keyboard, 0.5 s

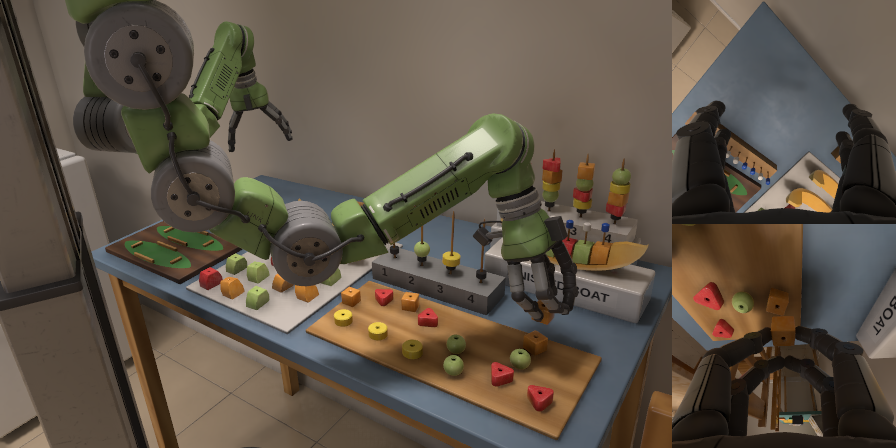R 282 493 705, 29 92 -27, 67 0 74, 20, tips 18 -18 146, 18 18 146, -18 7 142, -18 -7 142. L -228 408 1408, 8 98 19, 99 -10 7, 126, tips 18 74 147, 18 -74 147, -18 -74 147, -18 74 147. Base. Camera 583, -3 43 90, 100 8 0

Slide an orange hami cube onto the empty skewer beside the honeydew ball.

R> a52 r35 w50 q18 x15
